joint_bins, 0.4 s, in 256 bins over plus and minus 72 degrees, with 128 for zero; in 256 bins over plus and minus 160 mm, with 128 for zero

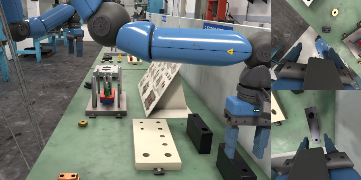R joints 53 26 64 0 -90 -108, 384 -623 104, -1 0 -100, 81 -58 0, 54. L joints 20 2 111 0 -113 -20, 417 336 182, 0 0 -100, 0 -100 0, 94. Torso joints 832. Base. Camera -106 -860 398, 58 76 -31, 80 -60 2

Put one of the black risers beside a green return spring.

128 129 115 129 140 129 145 128 128 128 128 128 128 255 128 128 128 128
